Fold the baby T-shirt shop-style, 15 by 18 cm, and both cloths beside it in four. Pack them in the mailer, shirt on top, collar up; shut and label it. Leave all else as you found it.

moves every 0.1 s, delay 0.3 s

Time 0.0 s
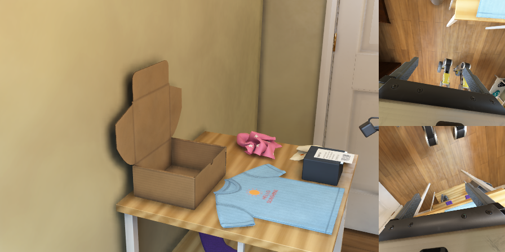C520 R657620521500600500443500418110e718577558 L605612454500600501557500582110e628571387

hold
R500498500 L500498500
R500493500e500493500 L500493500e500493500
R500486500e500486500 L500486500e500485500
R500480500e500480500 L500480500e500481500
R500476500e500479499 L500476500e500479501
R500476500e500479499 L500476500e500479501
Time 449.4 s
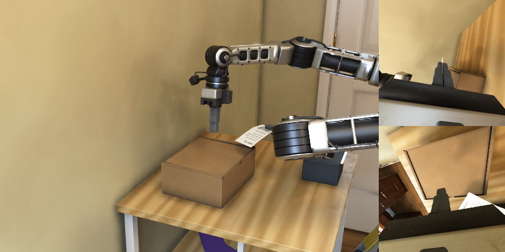C520 R516617567495599486545515588000e584566605 L556620583440505580508600499000e554590482

R498500496502501500500 L471503490498487501500
R498500497502500499500 L471503490498487501500
R498500497502500499500 L472503493499487501500e501502507
R498501497502501500500 L473504496499487501500e501502510
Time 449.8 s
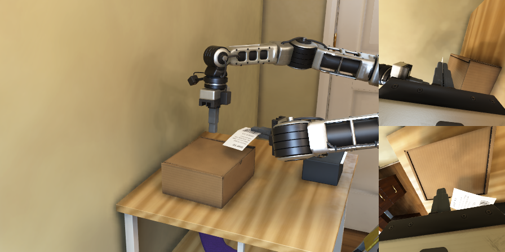C520 R515617565496599489546512588000e583566601 L544621580426505567506600499000e555592483

R499501497502501500500 L475505500499489501500e502504512
R499501497 L478507503499492501500
R499502498501500500500 L484507505500495500500
R501503498 L489506506
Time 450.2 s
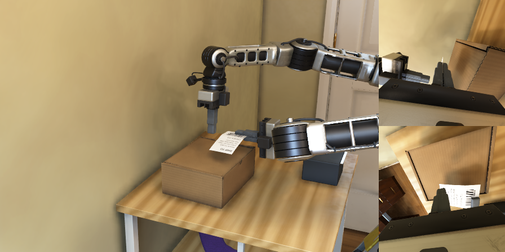C520 R514617563496600492547509588000e582566597 L532622576414505551505600498000e555593486

L495504504500500500500
hold
hold
hold
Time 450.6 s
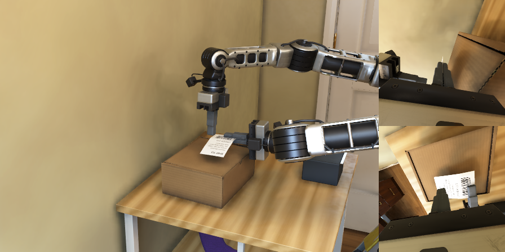C520 R514618562496600494547507588000e582567595 L524625578410505543505600498000e556595490

R499503499 L499502500
R499505498 L499504500501500499500
R500508497 L500506499502500499500
R500510497 L500506499503500499500
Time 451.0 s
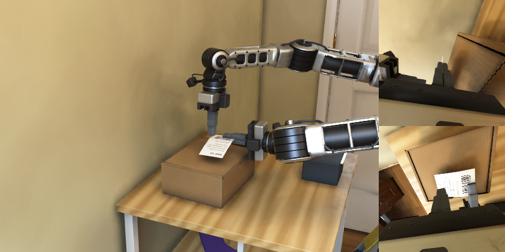C520 R514618562496600494547507588000e582567595 L524626579410505543504600498000e556596490

R500512497 L500507499503500499500
R500512497 L500507500503500498500
R501511497 L500506500502500498500
R500511497 L500505500503500499500
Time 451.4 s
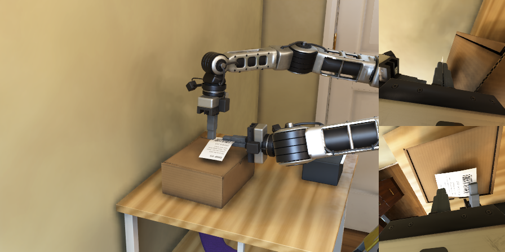C520 R514621561496600494547507588000e581568595 L524628578410505544506600500000e557598490

R500511498 L500505500503500499500
R500512498 L500504500503500498500
R500512500 L500502500
R500511500 L500501500501500499500
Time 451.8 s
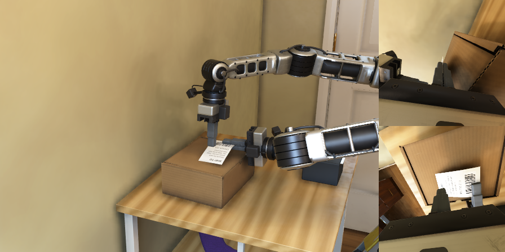C520 R514626560496600494547507588000e581571594 L524630578410505544508600505000e557600490

R500511500 L500501500
R500511500
R500509500
R500507500
